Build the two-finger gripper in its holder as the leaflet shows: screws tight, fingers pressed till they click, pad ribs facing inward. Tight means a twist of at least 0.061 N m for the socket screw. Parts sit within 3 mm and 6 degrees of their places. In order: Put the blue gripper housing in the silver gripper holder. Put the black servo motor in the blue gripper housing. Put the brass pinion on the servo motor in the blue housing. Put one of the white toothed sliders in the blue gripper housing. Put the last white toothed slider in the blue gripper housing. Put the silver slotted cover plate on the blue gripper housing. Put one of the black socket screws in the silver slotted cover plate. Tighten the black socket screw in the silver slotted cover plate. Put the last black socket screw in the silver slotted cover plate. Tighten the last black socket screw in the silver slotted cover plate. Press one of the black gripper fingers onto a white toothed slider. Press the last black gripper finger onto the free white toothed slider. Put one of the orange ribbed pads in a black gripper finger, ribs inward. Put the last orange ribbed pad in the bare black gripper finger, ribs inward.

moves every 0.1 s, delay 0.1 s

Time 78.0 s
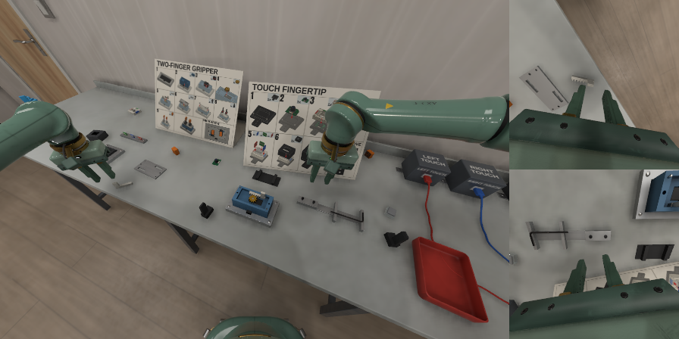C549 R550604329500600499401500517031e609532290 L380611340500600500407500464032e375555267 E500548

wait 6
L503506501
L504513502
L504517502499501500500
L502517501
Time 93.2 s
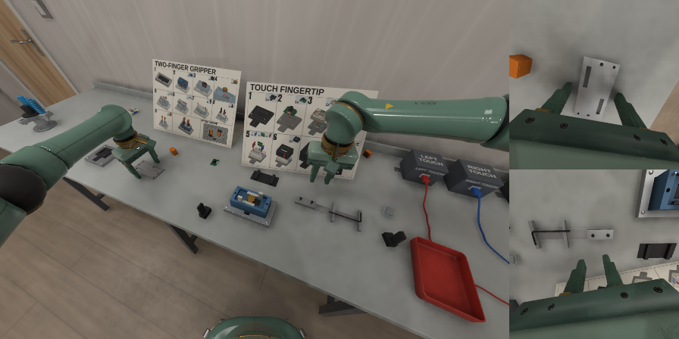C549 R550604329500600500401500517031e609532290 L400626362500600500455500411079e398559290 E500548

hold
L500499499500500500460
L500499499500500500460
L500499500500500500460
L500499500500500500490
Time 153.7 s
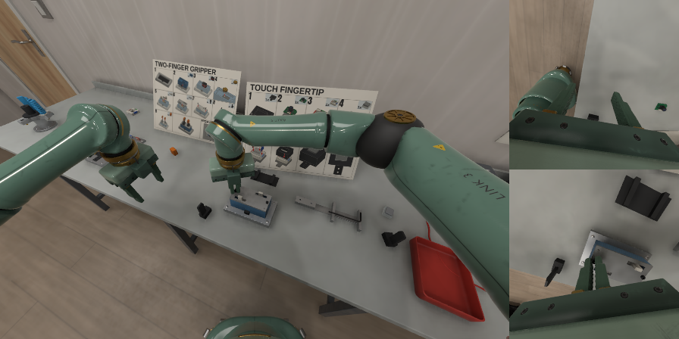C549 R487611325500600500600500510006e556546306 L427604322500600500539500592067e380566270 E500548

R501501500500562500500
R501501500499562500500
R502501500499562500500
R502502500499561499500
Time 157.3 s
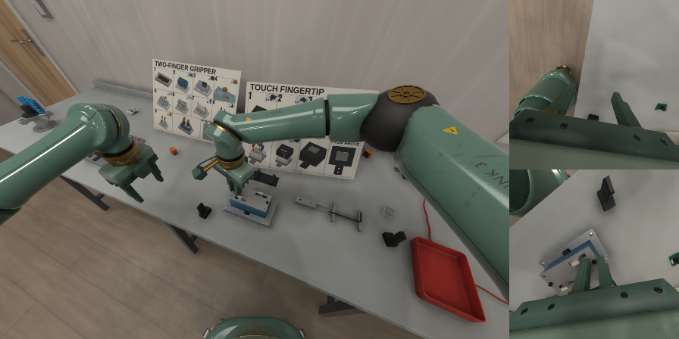C549 R487611325501600500414501551014e554535305 L427603322500600500539500592067e380566270 E500548

R501500499500522500500
R501500500500547500500
R501499500500559500500
R501500500500561500500
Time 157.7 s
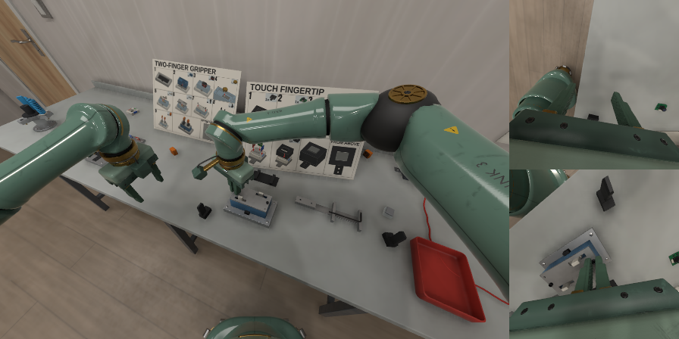C549 R487611325500600500432500573007e554536305 L427603322500600500539500592067e380566270 E500548

R500500500500561500500
R500500500500561500500
R501500501500561500500
R501500501500561500500e503512500
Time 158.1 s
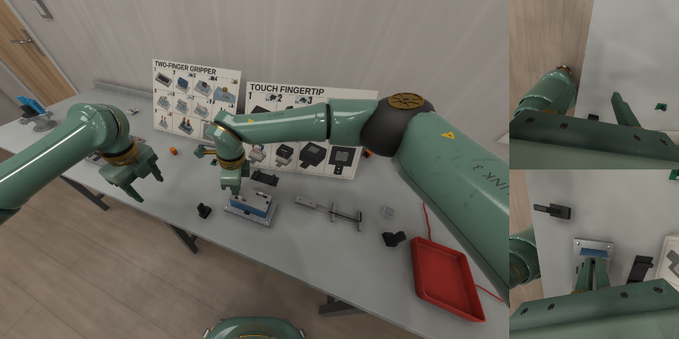C549 R487611325500600500514500599007e555539306 L427603322500600500539500592067e380566270 E500548

R501500501500560500500
R501500501500561500500
R501500501500562499500
R501500501500562499500
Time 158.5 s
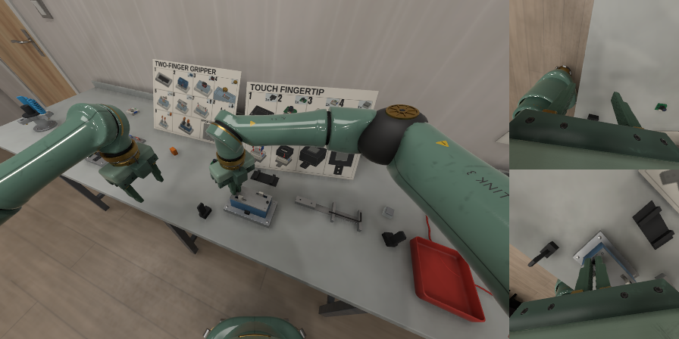C549 R487611325500600500585500552007e556543306 L427603322500600500539500592067e380566270 E500548

R501501501500562499500
R502501501500561500500e501515499
R502501501500560500500
R502501501500561499500
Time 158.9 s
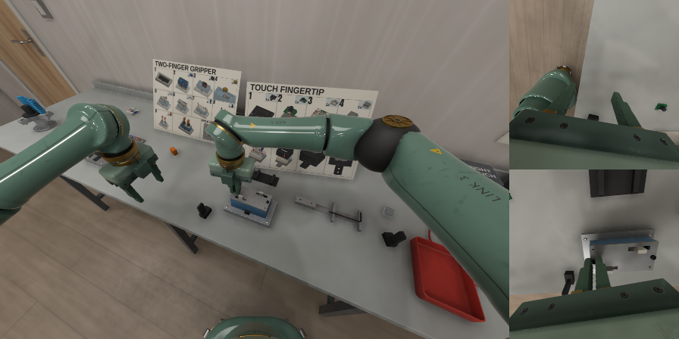C549 R487611325500600500590500456007e557550305 L427603322500600500539500592067e381566270 E500548

R502501500500561499500
R503502500500562499500
R503502500500561499500
R503502500500562499500
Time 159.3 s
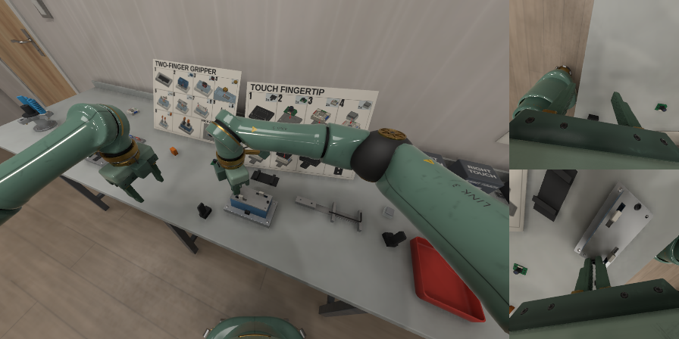C549 R487611325500600500523500403007e557555304 L427603322500600500539500592067e381566270 E500548

R503502500500561499500e499518495
R504502500500557499500
R504502499499537499500
hold
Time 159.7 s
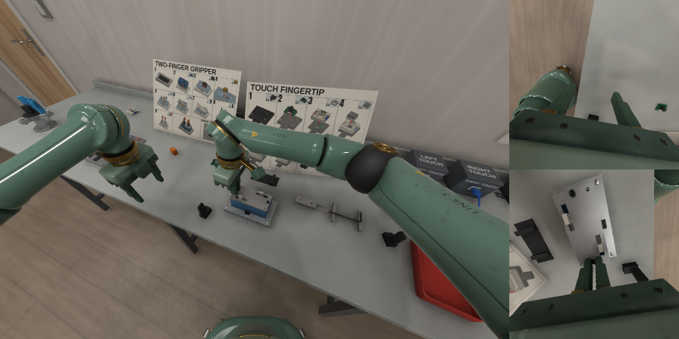C549 R487611326500600500444500417007e556561303 L427604322500600500539500592067e381566270 E500548

hold
R504502499500500499500
hold
hold
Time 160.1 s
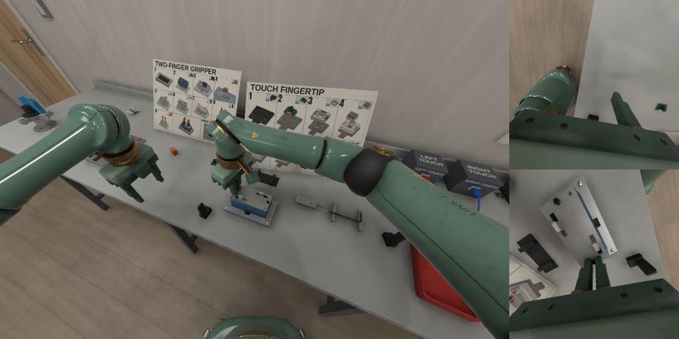C549 R487611326500600500439500421007e556561302 L427604322500600500539500592067e381566270 E500548

R504501499500475499515
R505501498500450499507
R504501498499439499500
R501500499499438500500
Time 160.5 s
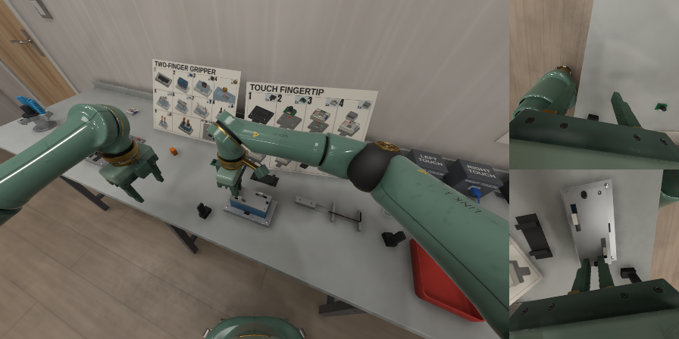C549 R488612325500600500480500402014e557559303 L427604322500600500539500592067e380566270 E500548

R499499499500439500500
R499499499500439501500
R499499500500439501500
R500499500500439500500
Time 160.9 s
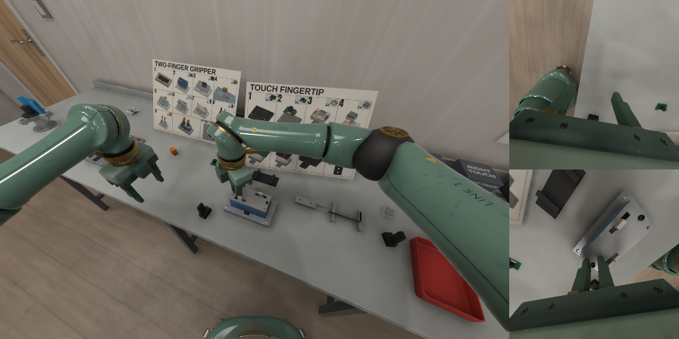C549 R488612325500600499564499423014e557552305 L427604322500600500539500592067e381566270 E500548

R500499499500439500500
R499499499500439501500e499491501
R500499499500439501500
R501499499500439500500
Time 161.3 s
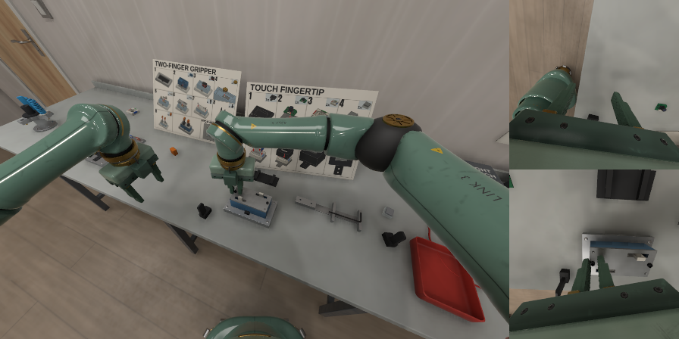C549 R487612325500600499600500501014e557547305 L427604322500600500539500592067e381566270 E500548

R500499499500440500500
R500499499500439501500
R500499500500438501500
R500499500500439500500
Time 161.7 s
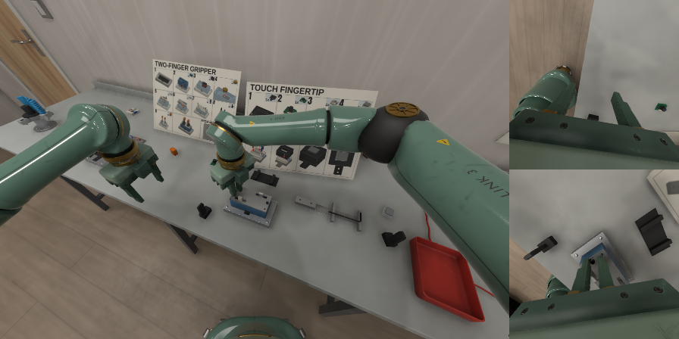C549 R487612325500600500563500578014e556542306 L427604322500600500539500592067e380566270 E500548

R500500500500439500500
R500500499500439501500
R500499499500439501500
R500499499500439500500
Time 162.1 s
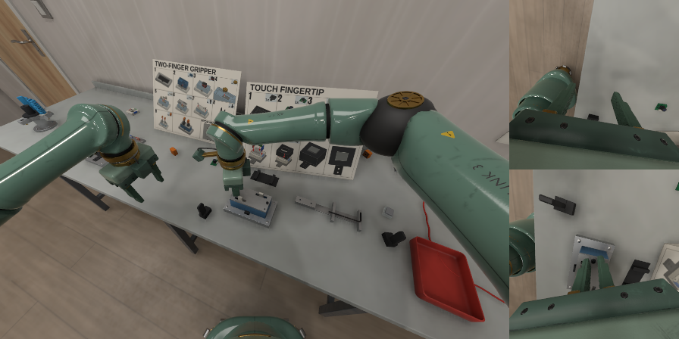C549 R488612325500600499479501598014e555538306 L427604322500600500539500592067e381566270 E500548

R500499500500440500500e499496500
R500499500500443501500
R500500500500464501500
R500499500500490500486
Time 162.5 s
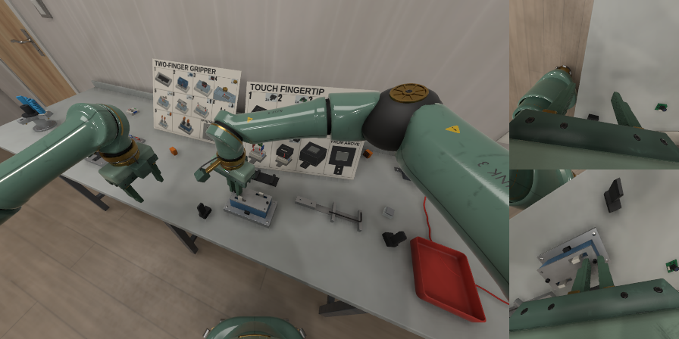C549 R488611325500600500414500551014e554535305 L427603322500600500539500592067e380566270 E500548

R500499499500523499500
R501500499500547499500
R501500499500559500500
R501499499500561500500
